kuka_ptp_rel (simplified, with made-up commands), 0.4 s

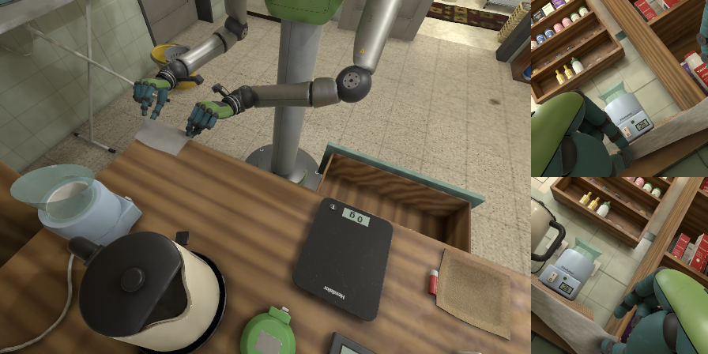R joints -17 7 19 103 -53 25 68, 496 -332 877, 88 12 -47, 47 3 88, 14, tips 15 26 124, 15 68 125, 6 43 72, -10 41 62, -22 39 56. L joints 44 2 -102 78 -59 -74 112, 514 -181 869, 83 -30 -48, -46 15 -88, 0, tips 16 -41 123, 16 -55 125, 7 -45 63, -10 -43 56, -22 -42 51. Camera 912 172 1388, -53 -16 -83, -33 94 2

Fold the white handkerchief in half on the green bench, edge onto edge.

R: PTP_REL {A1 3.22, A2 -2.70, A3 2.74, A4 -5.21, A5 2.23, A6 5.91, A7 -4.72}
R: GRIP(21.3)
R: SET_thumb({thumb_x 0.3, thumb_y -3.2, thumb_z 0.0})
R: SET_index({index_x 0.1, index_y 4.7, index_z 0.1})
R: SET_middle({middle_x 0.1, middle_y 0.8, middle_z 1.4})
R: SET_ring({ring_x 0.0, ring_y 0.0, ring_z 2.2})
R: SET_little({little_x 0.3, little_y 0.1, little_z 1.5})
